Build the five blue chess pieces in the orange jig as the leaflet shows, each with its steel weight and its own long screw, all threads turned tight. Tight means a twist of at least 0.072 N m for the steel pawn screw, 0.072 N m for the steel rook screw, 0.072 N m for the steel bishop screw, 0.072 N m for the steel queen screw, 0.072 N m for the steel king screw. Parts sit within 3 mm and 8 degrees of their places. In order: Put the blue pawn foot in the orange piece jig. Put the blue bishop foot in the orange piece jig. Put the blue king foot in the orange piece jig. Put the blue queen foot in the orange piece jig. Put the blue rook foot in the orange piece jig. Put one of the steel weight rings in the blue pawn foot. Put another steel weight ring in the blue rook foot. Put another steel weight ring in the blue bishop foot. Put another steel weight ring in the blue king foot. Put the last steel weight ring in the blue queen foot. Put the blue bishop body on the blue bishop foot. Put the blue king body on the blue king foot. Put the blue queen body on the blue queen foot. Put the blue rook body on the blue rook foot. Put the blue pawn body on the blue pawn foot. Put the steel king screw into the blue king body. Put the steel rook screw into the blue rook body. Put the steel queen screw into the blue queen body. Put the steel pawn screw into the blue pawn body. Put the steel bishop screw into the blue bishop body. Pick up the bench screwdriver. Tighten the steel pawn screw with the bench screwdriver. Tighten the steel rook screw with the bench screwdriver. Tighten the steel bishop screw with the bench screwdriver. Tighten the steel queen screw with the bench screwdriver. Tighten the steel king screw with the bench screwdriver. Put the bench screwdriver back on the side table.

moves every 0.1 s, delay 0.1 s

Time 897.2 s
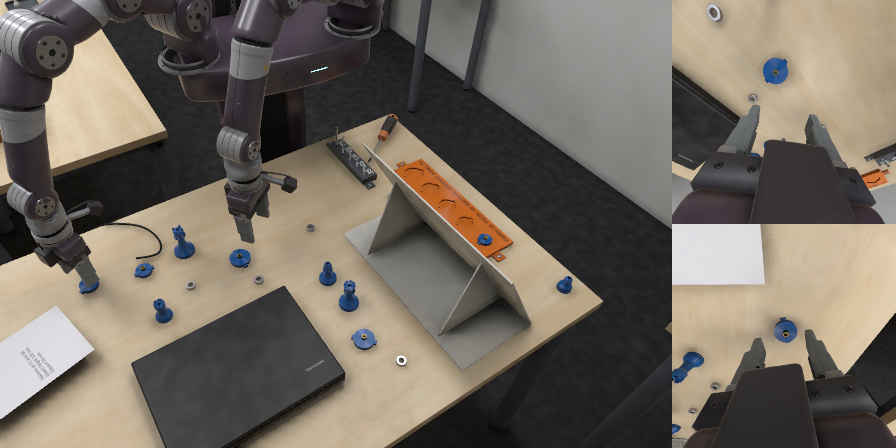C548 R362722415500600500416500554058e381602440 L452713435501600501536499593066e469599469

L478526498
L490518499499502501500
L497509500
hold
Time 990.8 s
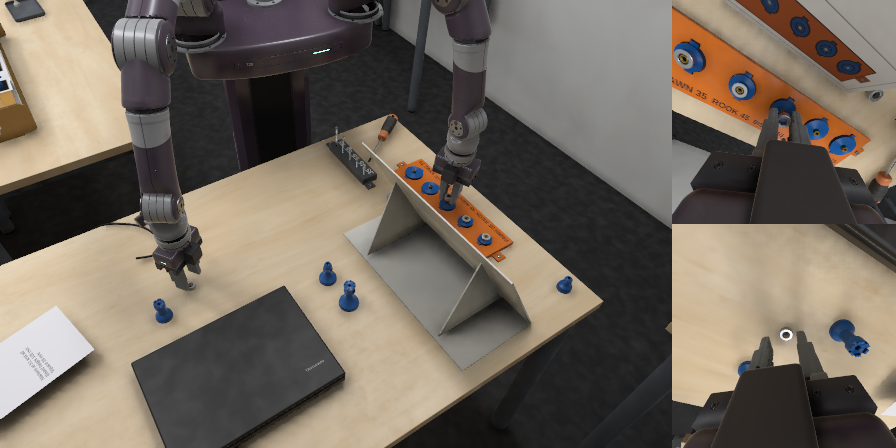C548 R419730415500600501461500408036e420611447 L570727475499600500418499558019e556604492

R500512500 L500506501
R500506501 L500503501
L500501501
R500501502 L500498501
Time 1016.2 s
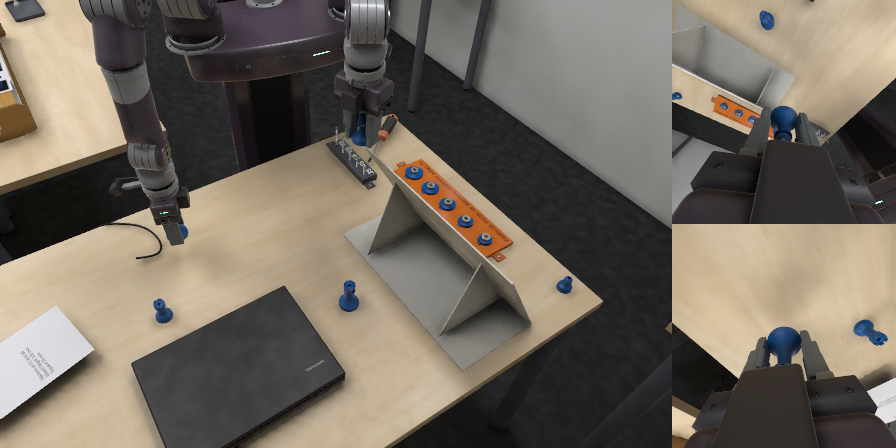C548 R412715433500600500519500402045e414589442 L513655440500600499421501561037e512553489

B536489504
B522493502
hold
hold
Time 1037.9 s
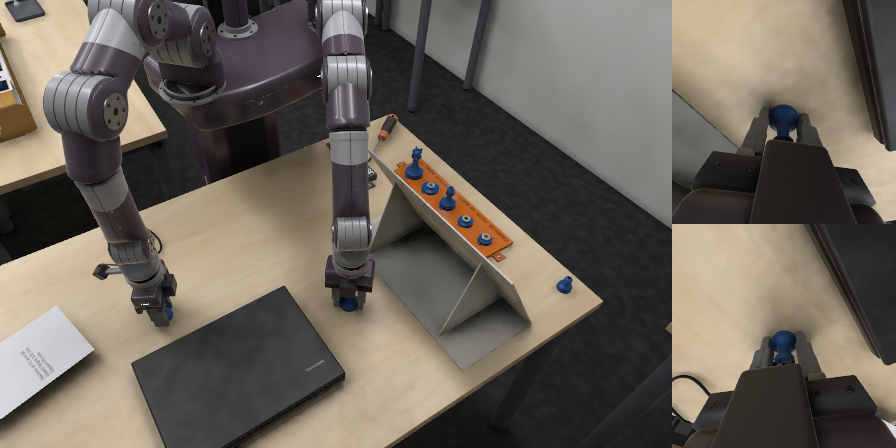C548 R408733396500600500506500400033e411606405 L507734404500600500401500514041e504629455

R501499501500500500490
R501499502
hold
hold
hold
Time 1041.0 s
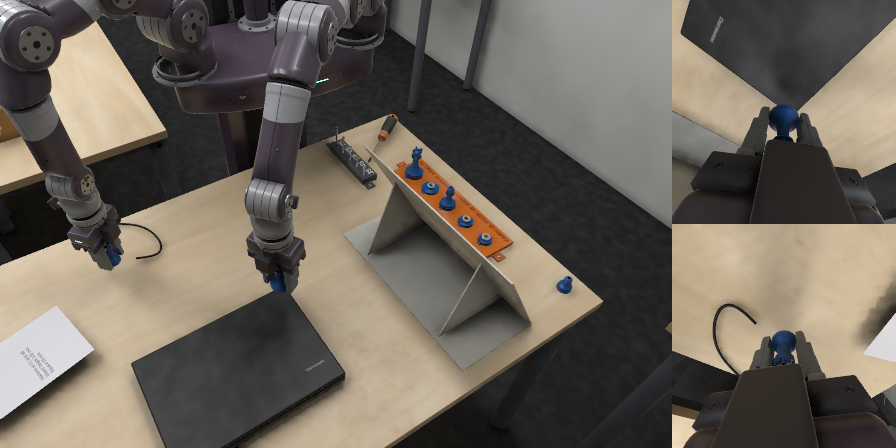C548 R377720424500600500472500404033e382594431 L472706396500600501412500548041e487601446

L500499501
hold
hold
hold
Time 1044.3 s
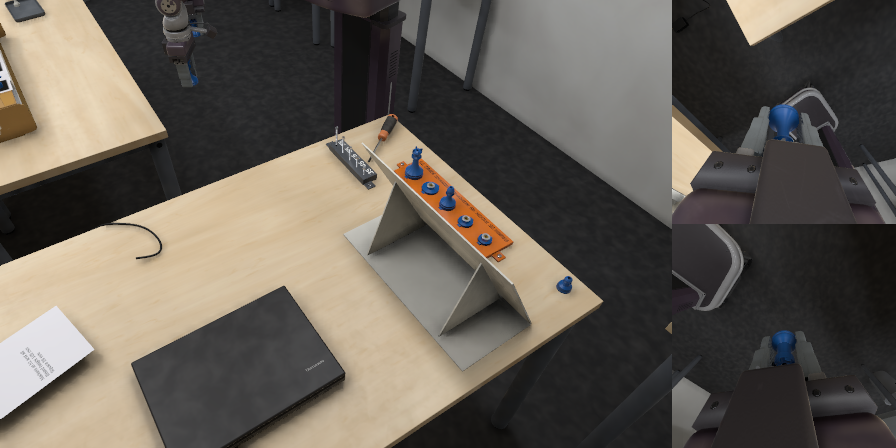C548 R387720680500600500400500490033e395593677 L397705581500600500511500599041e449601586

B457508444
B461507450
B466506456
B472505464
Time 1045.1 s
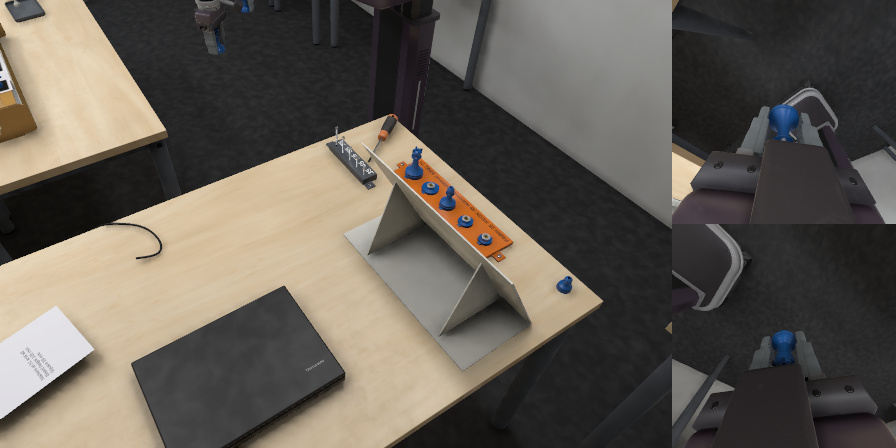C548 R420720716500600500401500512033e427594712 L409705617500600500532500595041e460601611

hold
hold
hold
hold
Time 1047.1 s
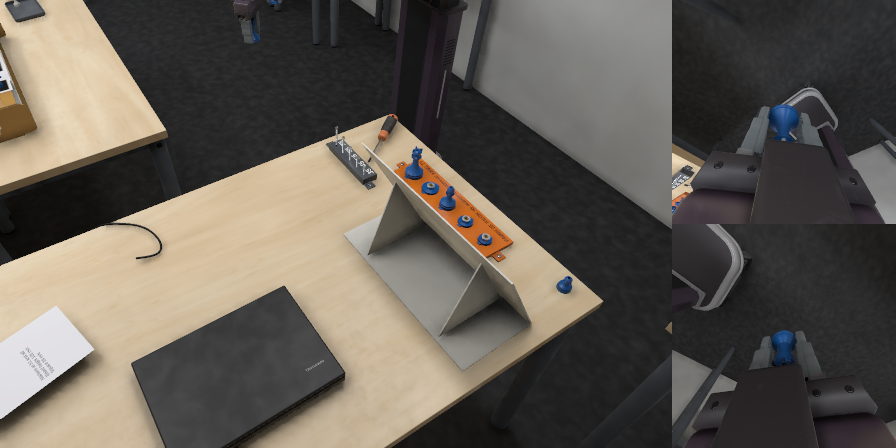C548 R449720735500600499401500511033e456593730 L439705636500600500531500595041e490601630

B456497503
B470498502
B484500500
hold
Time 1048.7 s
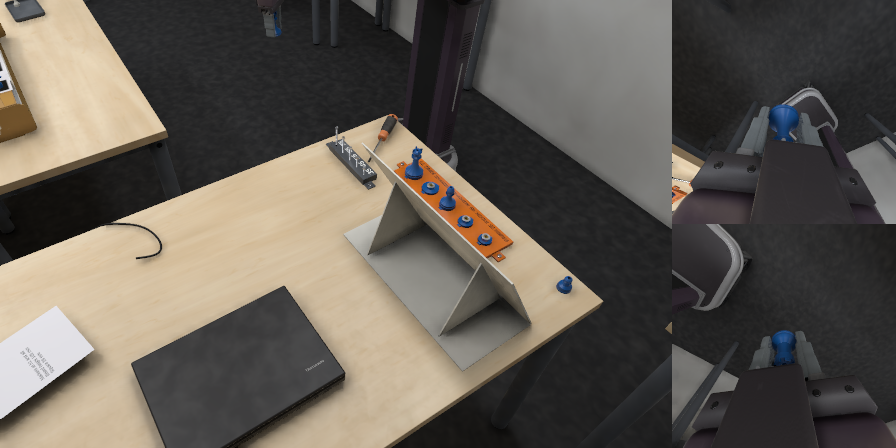C548 R460720742500600500401500510033e468593737 L450706642501600500530500595041e502601637

B501515500
B502523500
B502532500
B502540500
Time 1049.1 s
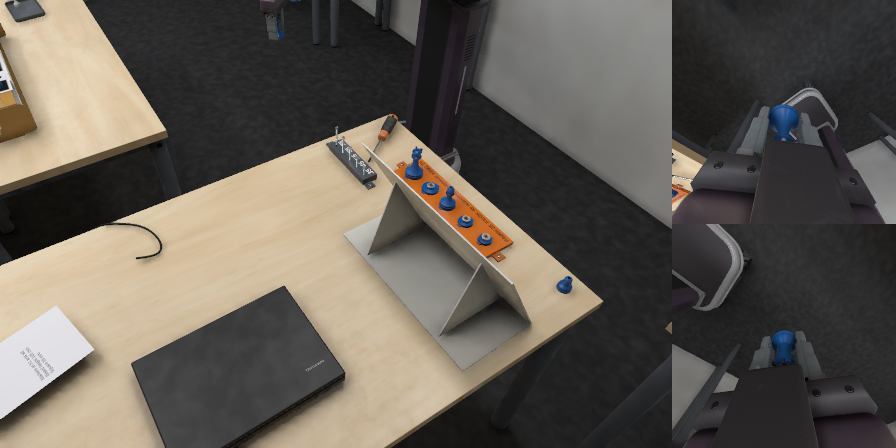C548 R464720734500600500401500510033e472593729 L455706634501600500530500595041e506601629

B503547500
B503552499
B503557499
B504562500
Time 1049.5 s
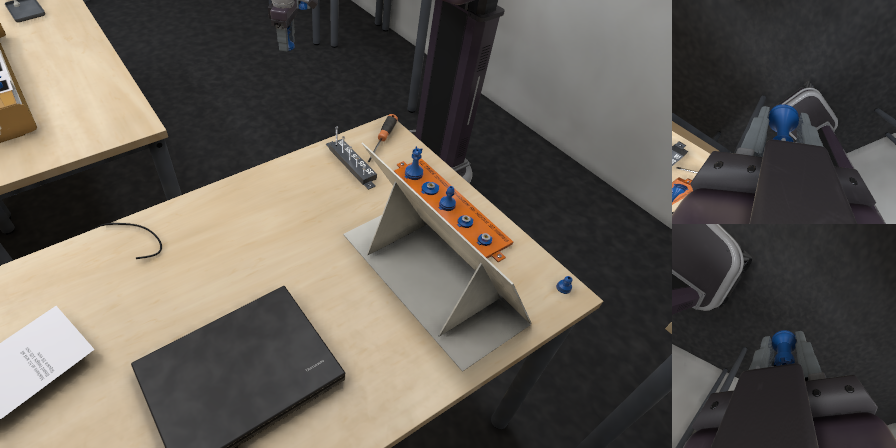C548 R474720715500600500401500510033e482593711 L465706616501600500530500595041e516601611

B504567500
B504570500
B504573500
B504573500
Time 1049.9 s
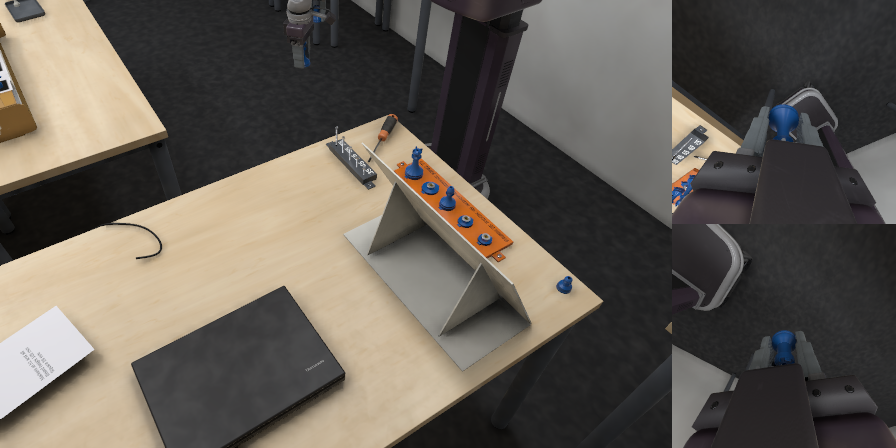C548 R488720689500600500401500510033e496593685 L479706590501600500530499595041e530601585

B504575500
B505574500
B505571499
B504569499
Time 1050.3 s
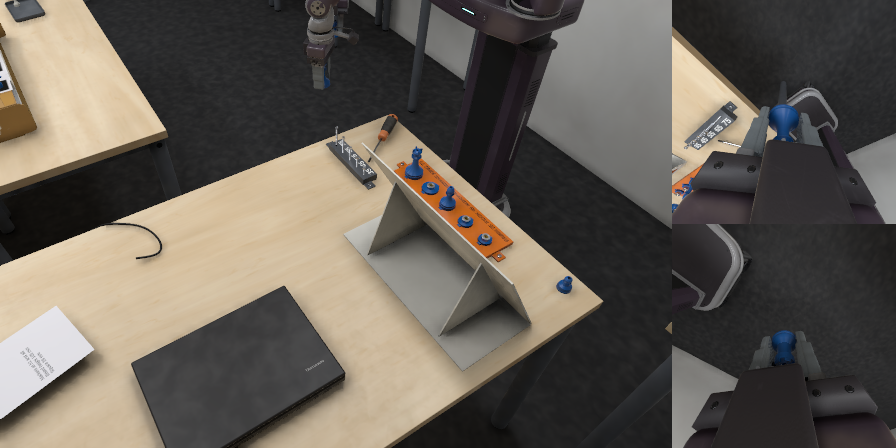C548 R503720662500600500401500510033e510593658 L493706563501600500531500595041e545601558

B504564500
B504561500
B503556500
B503551500
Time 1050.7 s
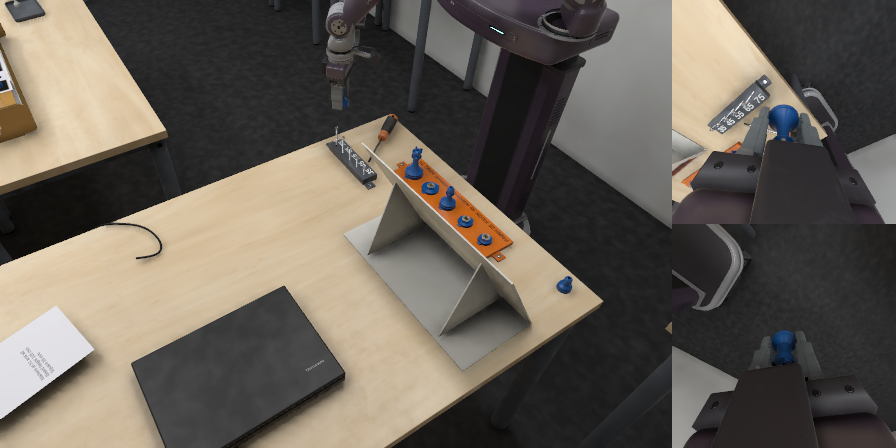C548 R515720639500600500401500510033e522594636 L505706540501600500531500595041e557601535

B503543500
B502536500
B501529500
B501521500
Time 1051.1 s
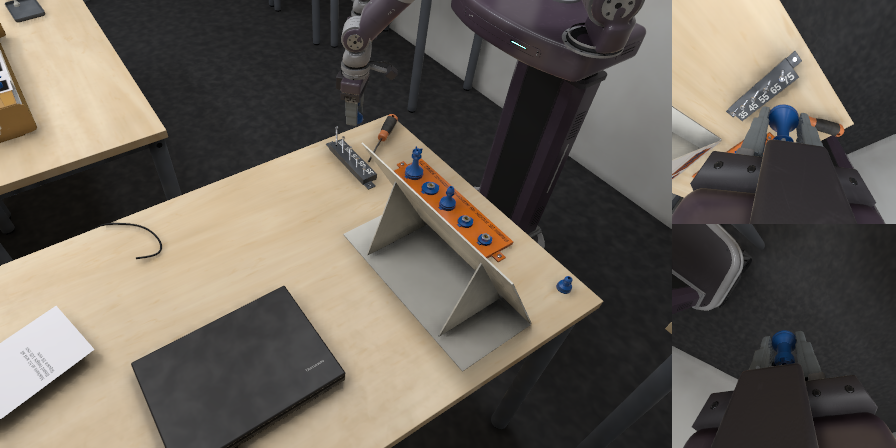C548 R522720625500600500401500510033e530594622 L513706526501600500531499595041e564601521

B501512500
hold
hold
hold
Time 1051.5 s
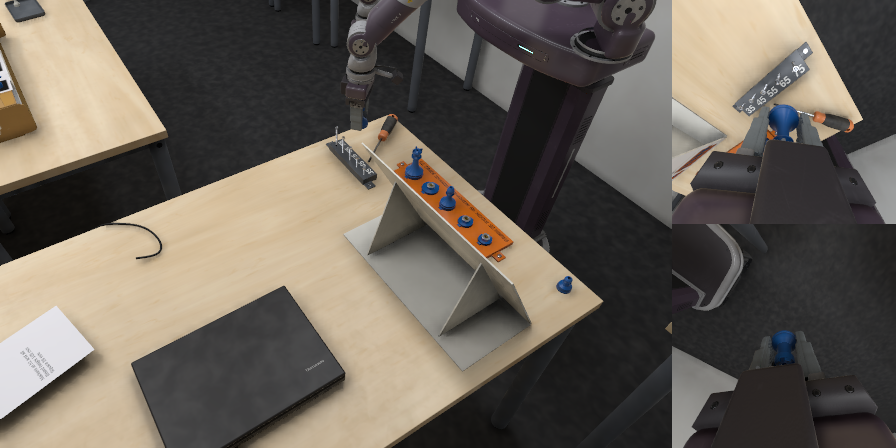C548 R524720623500600500401500510033e531594619 L514706523501600500531500595041e566601518

hold
hold
hold
hold
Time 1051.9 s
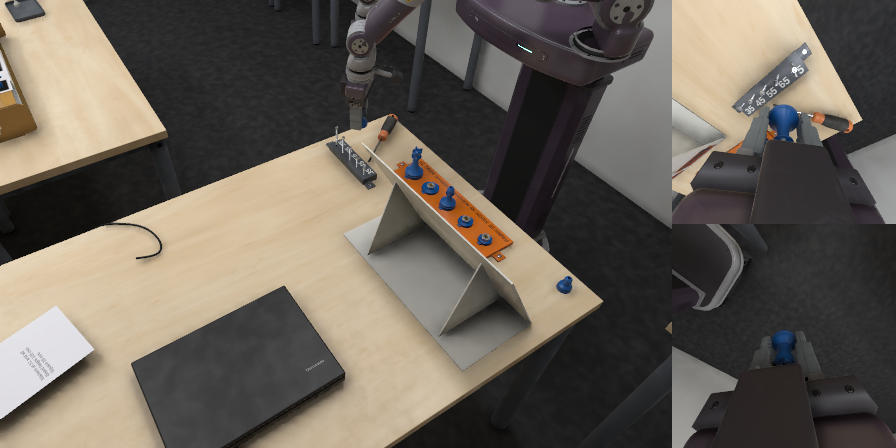C548 R524720623500600500401500510033e531593619 L514706523501600500531500595041e566601518

hold
hold
hold
hold
hold
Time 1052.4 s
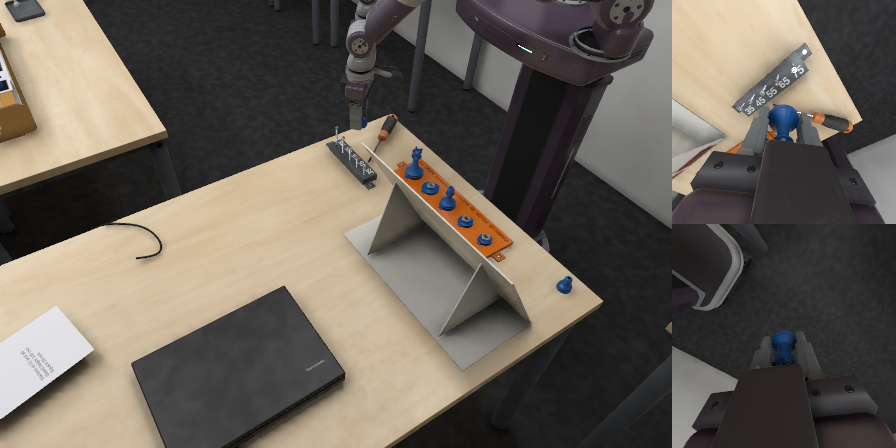C548 R524720623500600500401500510033e531593619 L514706523501600500531500595041e566601518

hold
R501499499
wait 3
L509499494500498500500
L518498487500495500500
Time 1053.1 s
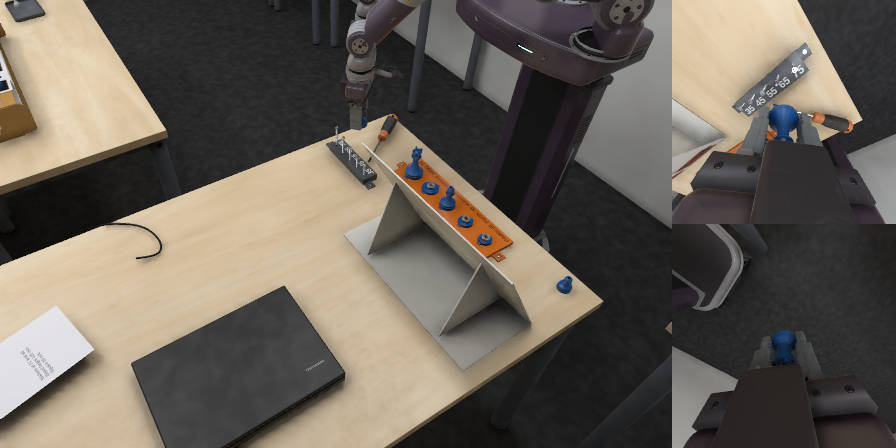C548 R523720623500600500401500510033e531593619 L515706523501600500530500595041e566600518

L530497478500492500500
L540497472500490500500
L546498468500488500500
L546498467500488500500
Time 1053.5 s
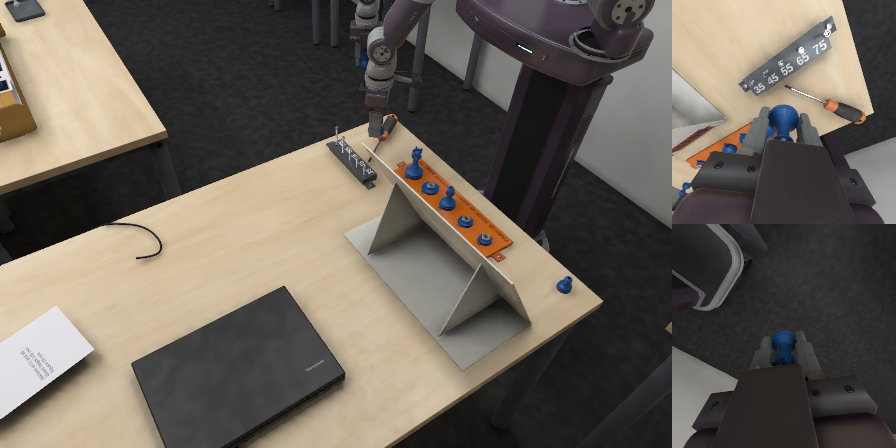C548 R524720623500600500401500510033e531593619 L529705512499600500516500599041e569589511

L546497466500487499500
L546498466500487499500
L545500467500488499500
L543503469499489499500
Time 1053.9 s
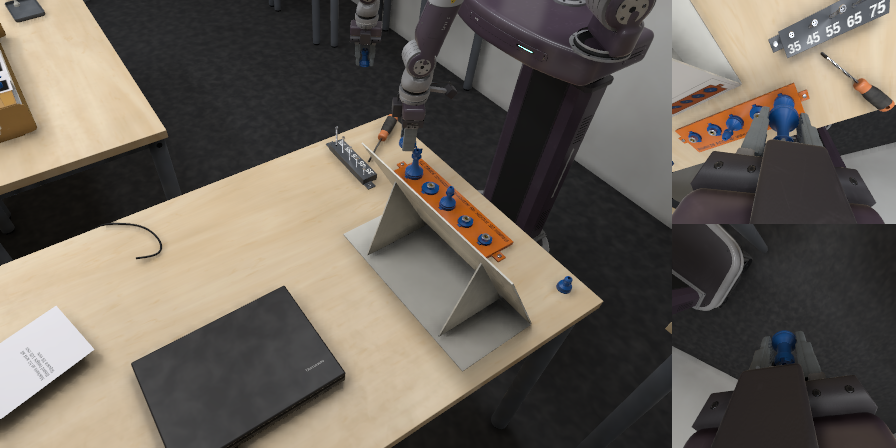C548 R524720623500600500401500510033e531594619 L548705498499600501498499600041e573582501

L535513475499491499500
L527525481500493500500
L516534489500496500500
L507537494
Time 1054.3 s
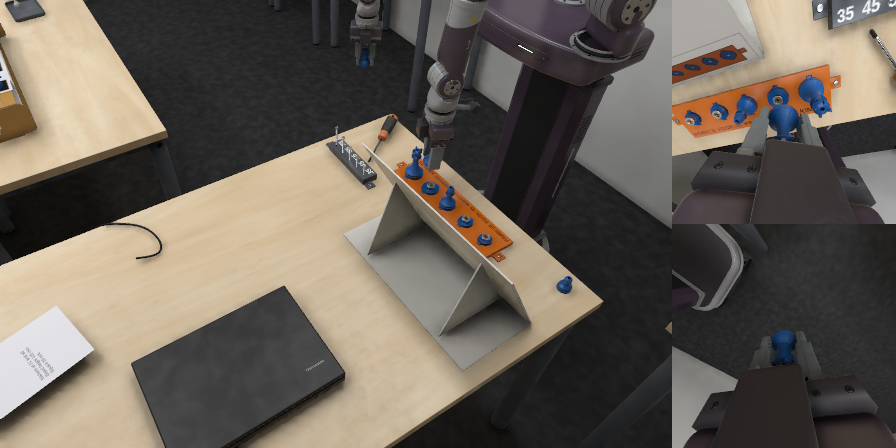C548 R524720623500600500401500510033e531594619 L559714490500600501488499599041e573588493

L503530498
L502518500
L500508500500499501500
L501502500
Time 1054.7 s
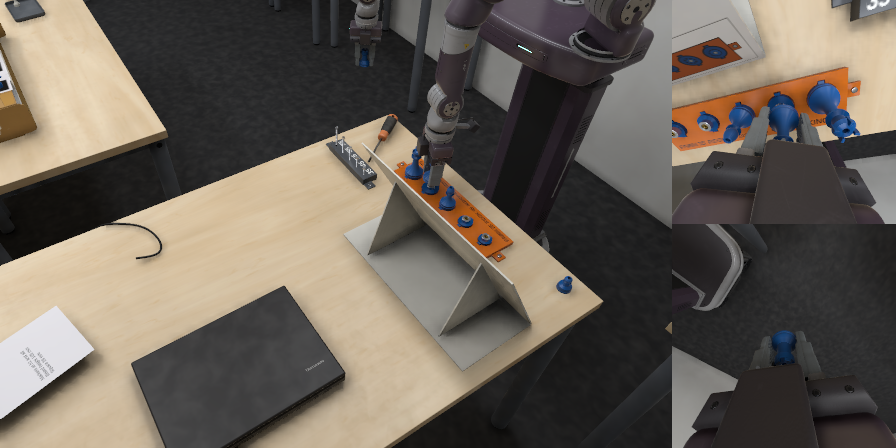C548 R524720623500600500401500510033e531594619 L560724489500600500487500599041e571597493

hold
hold
hold
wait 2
L501504498
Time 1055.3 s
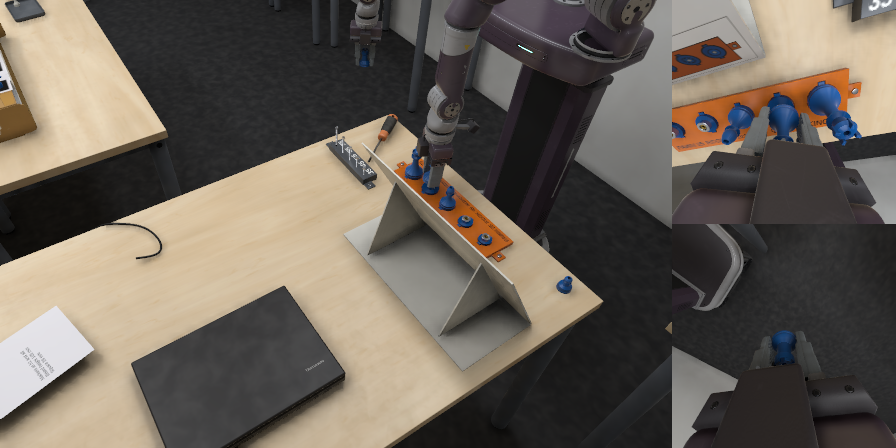C548 R524720623500600500401500510033e531594619 L560724489500600500486500599041e571597492

L501508496
L501509496
L501508498
L501507500
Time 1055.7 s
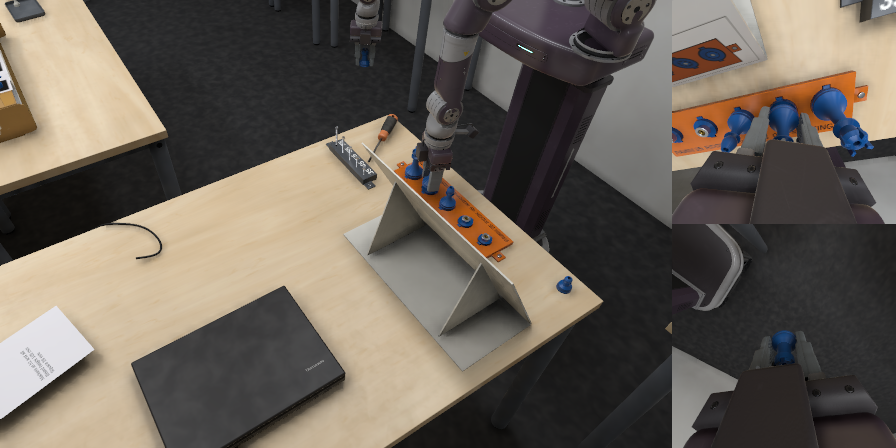C548 R524720623500600500401500510033e531594619 L560727488500600500486500599041e570600491

L502507500
hold
hold
hold
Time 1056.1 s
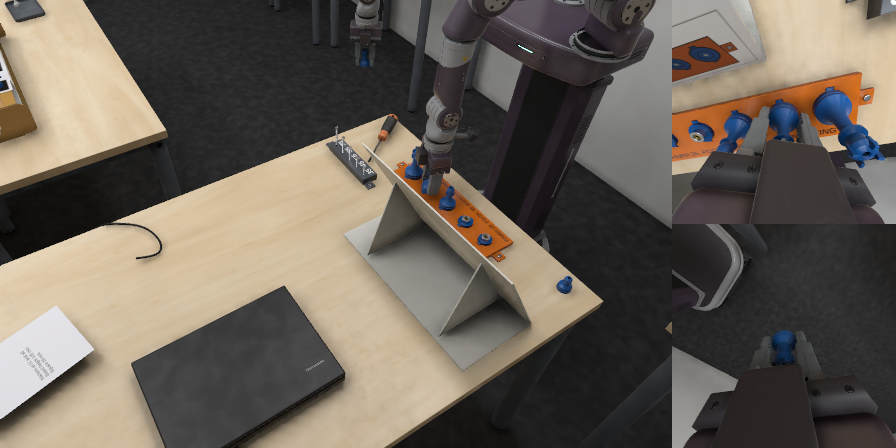C548 R524720623500600500401500510033e531594619 L560729488500600500486500599041e570602491

hold
L501499500500500500511
hold
hold
hold
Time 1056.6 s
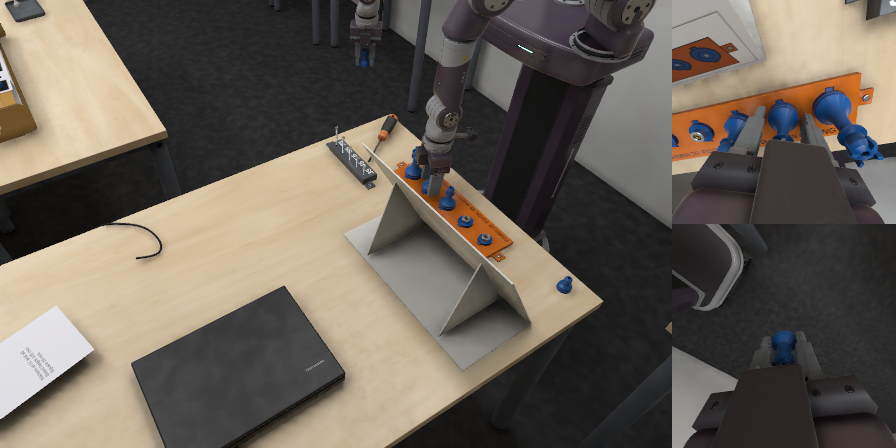C548 R524720623500600500401500510033e531594619 L560729488500600500486500599052e570602491

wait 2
R504498490500501500500 L501490500
R508497478500502500500 L501479500
R514495463500503500500 L501465499
R520494452500504500500 L502456498
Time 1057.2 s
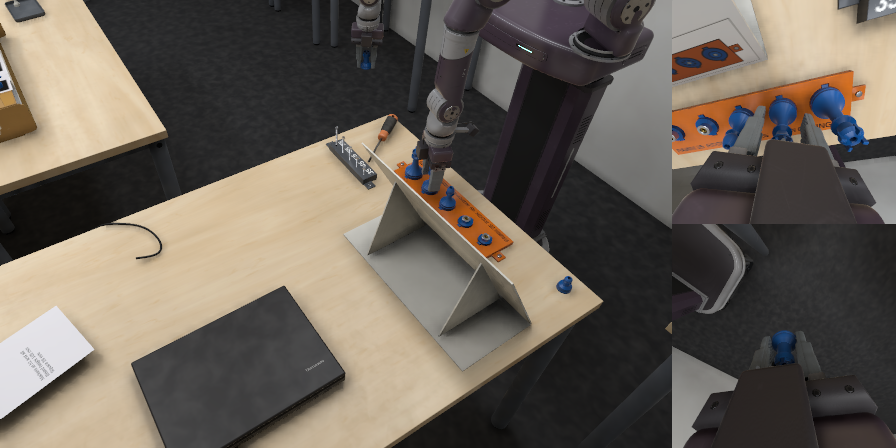C548 R526719614501600500401501513033e534593611 L560721488500600500486500599052e571594492

R522493446500504501500e520495453 L505458496e508475502
R523493444500505501500e517494452 L509468492e512471495
R523494444500505500500e510494454 L517483482e512483484
R522495446500505499500e500494453 L525496472e512494474
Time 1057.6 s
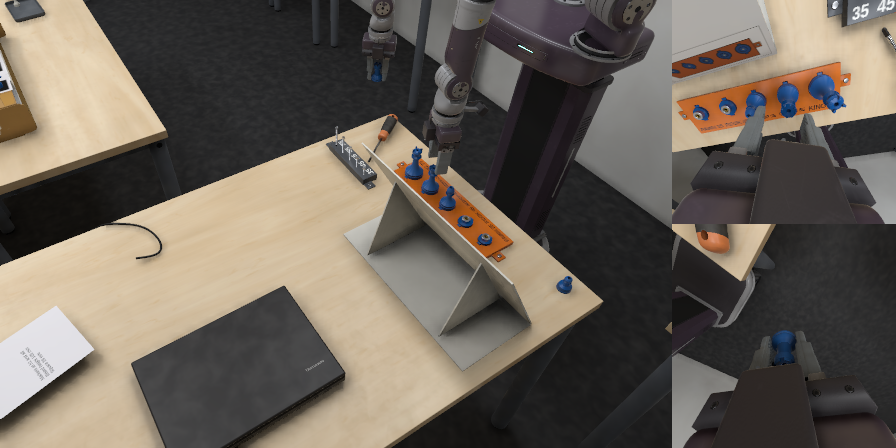C548 R534717591500600500402500520033e544590590 L563708484500600500486500599052e577582489

R521495446500505500500e494493450 L531503464e515502466
R521494446500504500500e503494448 L535506460e521505461
R520493445499504500500e514494450 L537507458
R520493445498505500500e517494450 L538506458
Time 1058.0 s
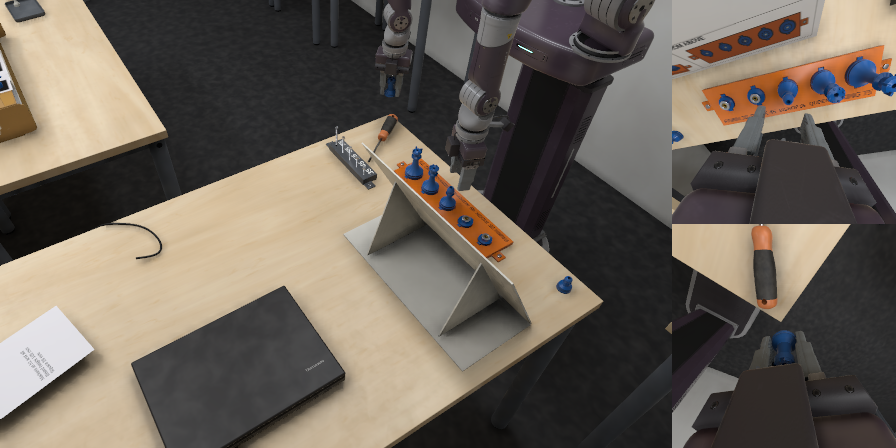C548 R542715568499600501404499526033e545588568 L577710468500600500487500599052e584583474

R520493445498505499500e518494451 L537505458
R519494445499505499500 L535505457500499500500
R519494446499505500500 L535505457
R519494446499505500500e514495449 L535505456e543509476
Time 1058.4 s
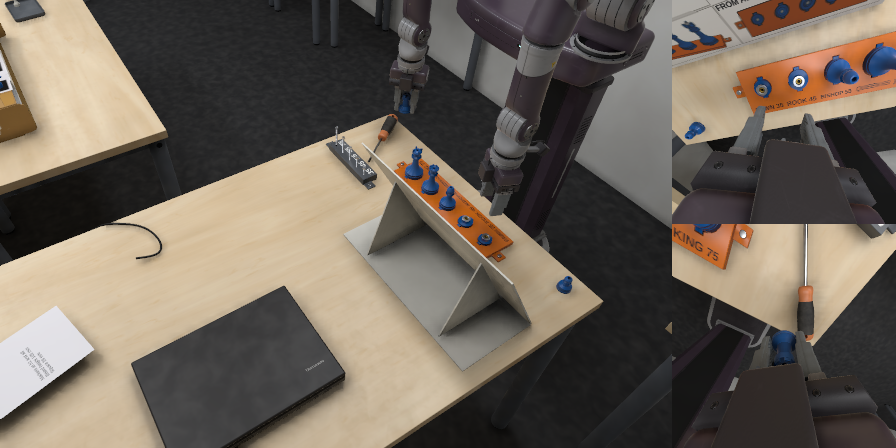C548 R550712544500600500406500534033e555585549 L593713451499600501486499599052e597586457

R518494446500504500500e515495451 L534505456e544510481
R518494445499504500500e521496460 L534505456e543510482
R518493445499505500500e514498480 L535505456e539510479
R518493444500505500500 L536505457
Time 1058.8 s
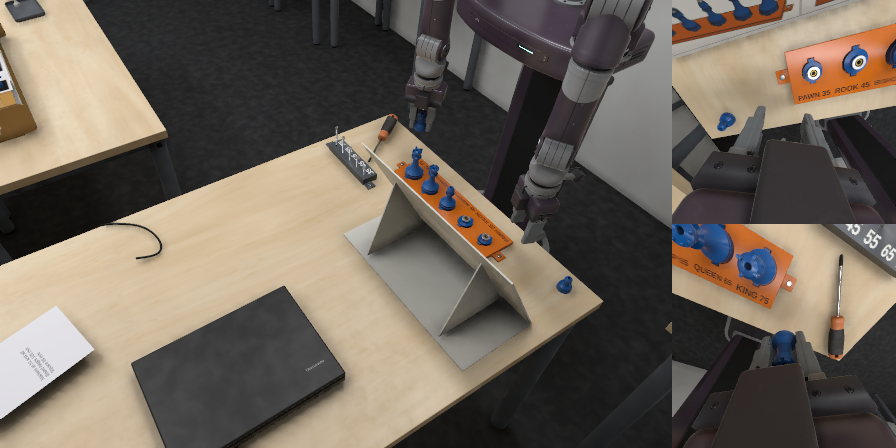C548 R557710522500600500408500540033e563584531 L607716433500600501486499599052e614590448

R518493442500505500500 L537505458
R519493444499505500500 L535505460499499500500
R519493444499505500500 L531506465
R519494445499504500500 L524507473
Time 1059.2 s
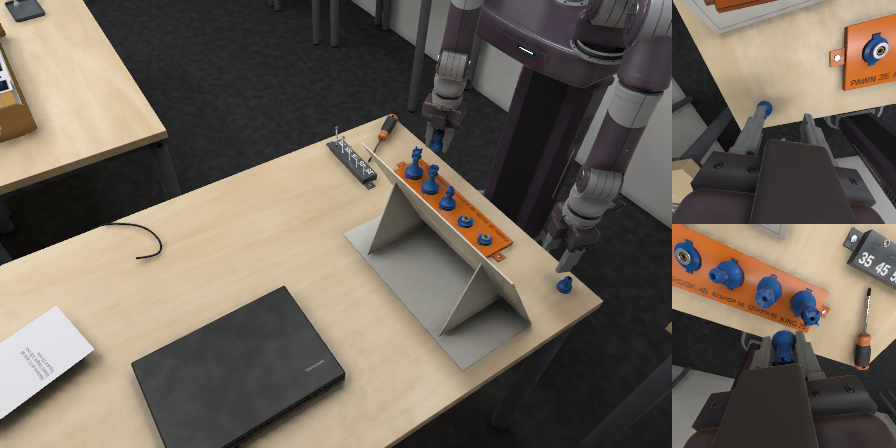C548 R565708498500600501411499546033e574586523 L621718416499600501485499599052e627595440

R519494445499504500500 L515508484
R519494445499505500500 L507509493499500499500
R519494445499505500500 L502506499
R518497448499505499500
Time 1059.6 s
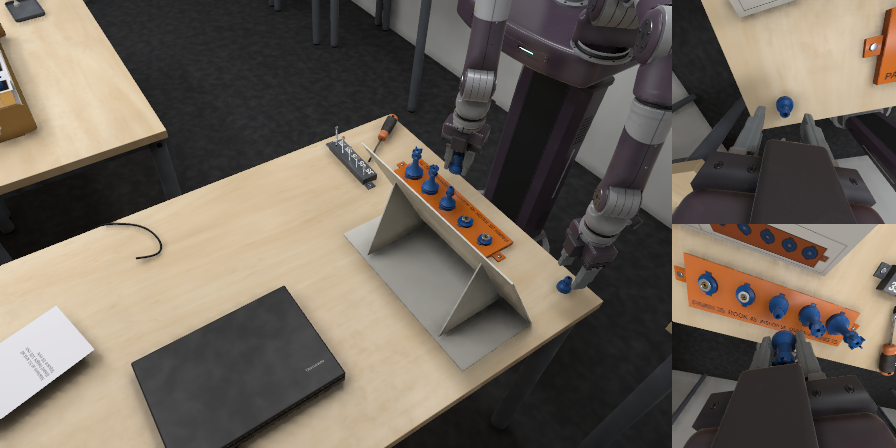C548 R573705475500600501415499552033e581593516 L625722412499600500485500599052e630599438

R515507455499504500500
R512520464499503500500
R507533479
R503539490498501500500
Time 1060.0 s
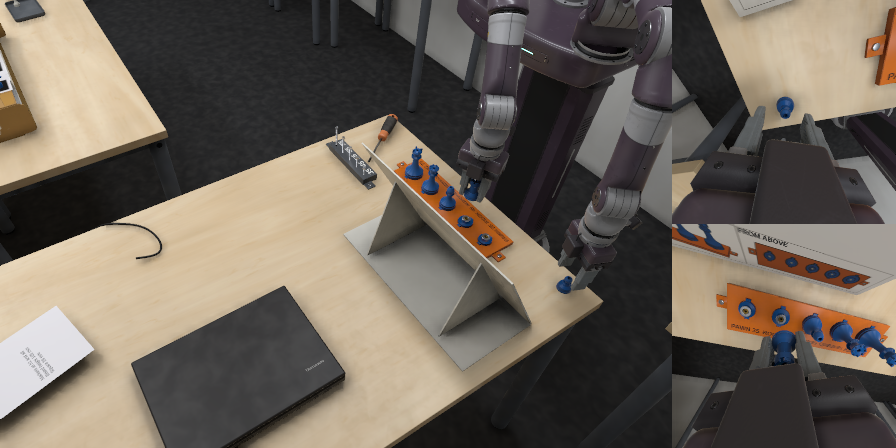C548 R578713460500600502417499556033e585610511 L625722412500600500485500599052e629599438

R501533498
R500522500
R500511501
L501499501
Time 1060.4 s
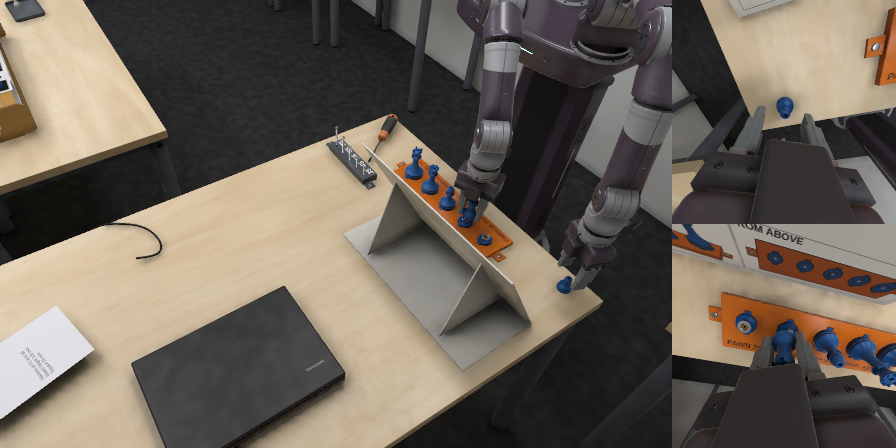C548 R578723459500600500417500556033e585620511 L625722412500600500485500599052e629599438

hold
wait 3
R499499502 L499499502
R498499503
R499499503 L499498502
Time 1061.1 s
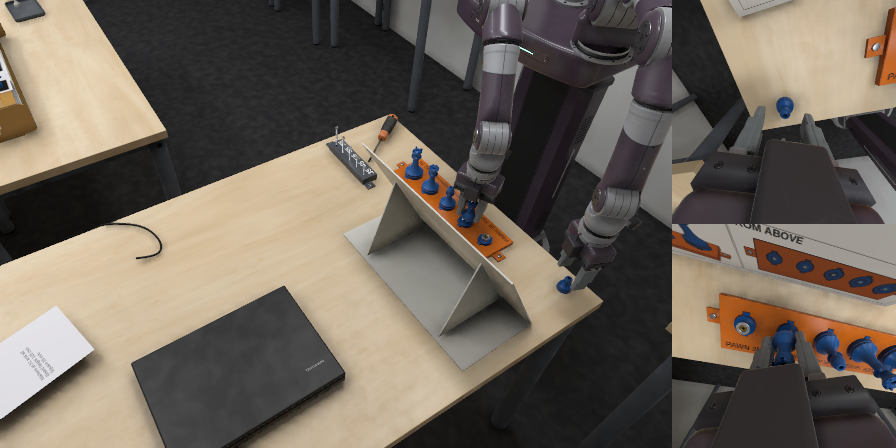C548 R578723459500600500417500556033e585620511 L625722412500600500485500599052e629599438

hold
hold
hold
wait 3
R500503503 L502508502
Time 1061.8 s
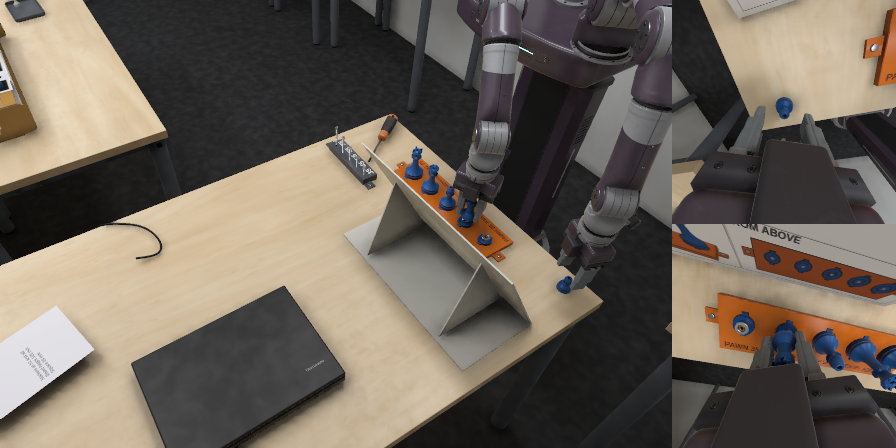C548 R578723459500600500417500556033e585620511 L625722412500600500485500599052e629599438

R499507504 L503517503
R499509504 L502522502
R500508503 L501521501
R500507502 L501519501
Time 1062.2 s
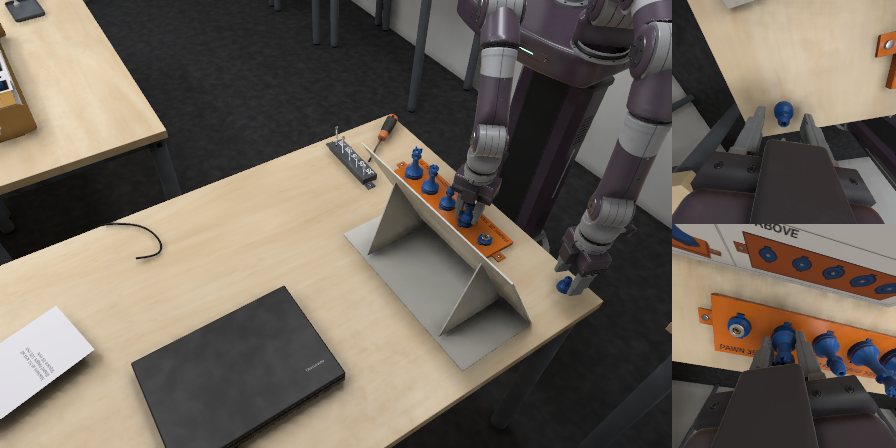C548 R577727460500600500417500556033e585623511 L626730413500600501485499599052e629607436

R500505501 L501514502
R501503502 L500507502
L500501501
R500499501
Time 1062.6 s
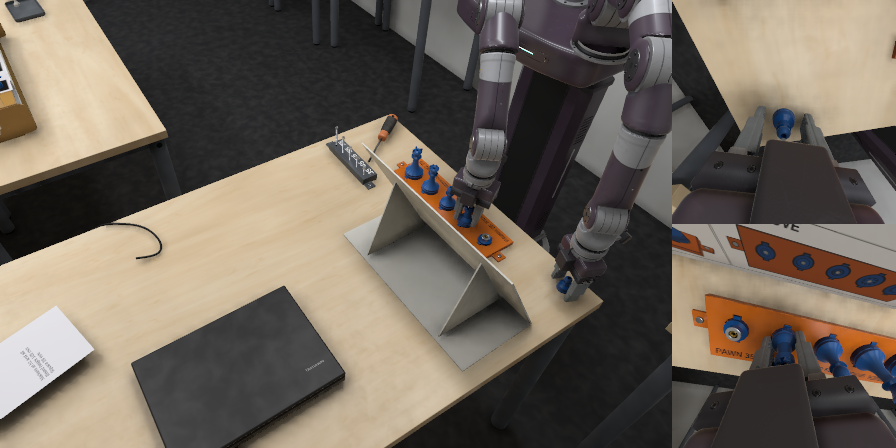C548 R578729460500600500417500556033e585625511 L626734413500600500485500599052e629610436

hold
R500499501500500500511
L500500501
L500499501500500500460
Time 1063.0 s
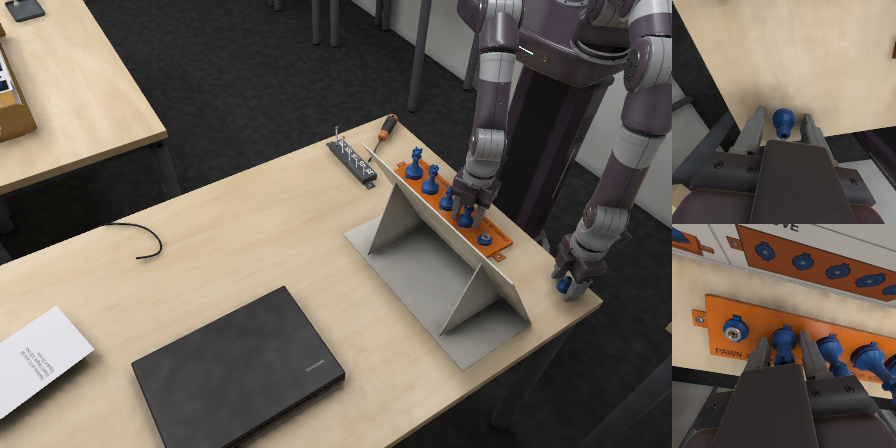C548 R577729460500600500417500556044e585625511 L626734413500600500485500599052e629610436

L500498501501500500460
L500499501501500500460
L500499501500500500490
L500499502500500500490
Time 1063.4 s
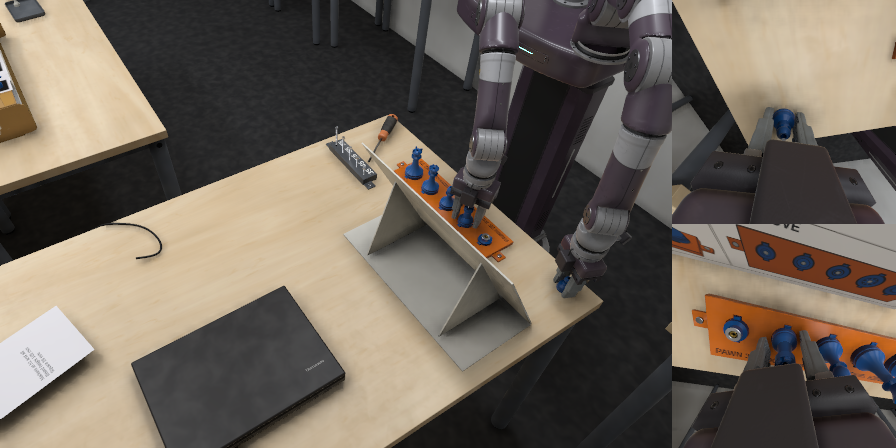C548 R577729460500600500417500556044e585625511 L626734413500600500485500599030e629610436

L500499502500500500490
hold
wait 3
R500489501 L498493503
R500477501 L495487506
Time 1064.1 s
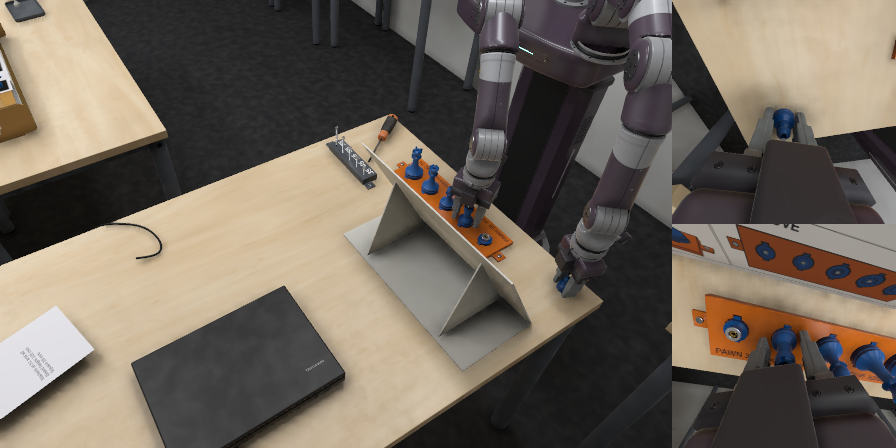C548 R577727460500600500417500556044e585623511 L626733413500600500485500599030e629609436

R499464502 L485486513
R497459505 L475489522500501500500
R488466513 L466490530
R477478521 L461489534
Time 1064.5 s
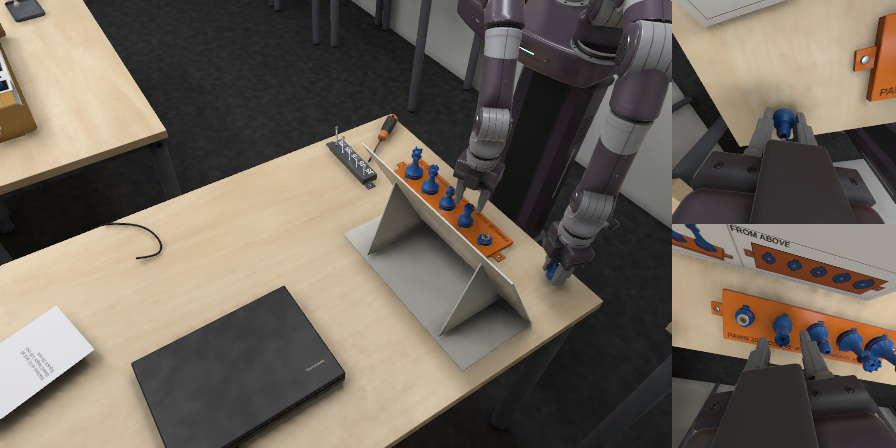C548 R575713462500600499417500556044e583607512 L616729421500600500485500599030e621603440

R467489531501501500500 L459489535500501500500
R460493537501502500474 L459489535
R456495541 L459489535501501501500
R455495541 L461490535501501501500
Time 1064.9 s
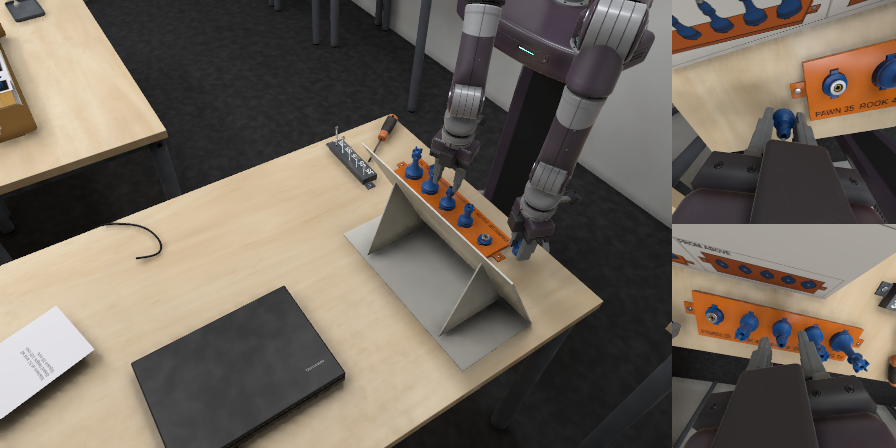C548 R560710476500600500418500558018e573597517 L599724435500600500486500599030e606598449

R456495540500501500500 L467492529
R456495540 L474494522500501500500
R456495540501501501500 L484499514
R456495540501501501500 L493503507
